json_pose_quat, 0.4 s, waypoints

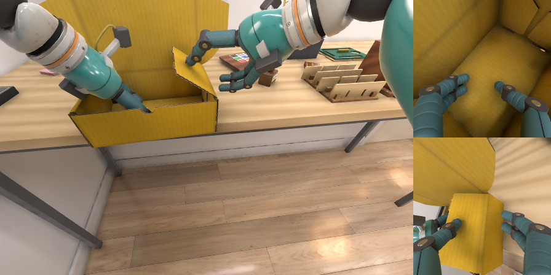R 505 -63 890, 53 62 -58, 20 -75 -63, 69, tips 0 -45 146, 12 41 147, -12 41 146. L 497 85 821, 38 -34 -86, -77 -63 -10, 45, tips 0 30 144, 12 -30 146, -12 -34 146. Base. Head -8 44. Camera 187 -11 1023, 72 -10 -69, -13 -99 0
{"right": {"position": [0.505, -0.063, 0.890], "rotation": [0.351, -0.887, 0.006, -0.299], "gripper": 0.069, "thumb": [0.000, -0.045, 0.146], "index": [0.012, 0.041, 0.147], "middle": [-0.012, 0.041, 0.146]}, "left": {"position": [0.497, 0.085, 0.821], "rotation": [0.069, 0.866, -0.424, 0.256], "gripper": 0.045, "thumb": [0.000, 0.030, 0.144], "index": [0.012, -0.030, 0.146], "middle": [-0.012, -0.034, 0.146]}, "base": [0.000, 0.000, 0.000], "head": [-0.133, 0.767]}

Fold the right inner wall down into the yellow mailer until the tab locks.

{"right": {"position": [0.515, -0.043, 0.870], "rotation": [0.283, -0.912, 0.021, -0.295], "gripper": 0.059, "thumb": [0.000, -0.038, 0.145], "index": [0.012, 0.037, 0.147], "middle": [-0.012, 0.037, 0.146]}, "left": {"position": [0.497, 0.086, 0.805], "rotation": [0.065, 0.869, -0.424, 0.249], "gripper": 0.043, "thumb": [0.000, 0.031, 0.145], "middle": [-0.012, -0.030, 0.146]}}
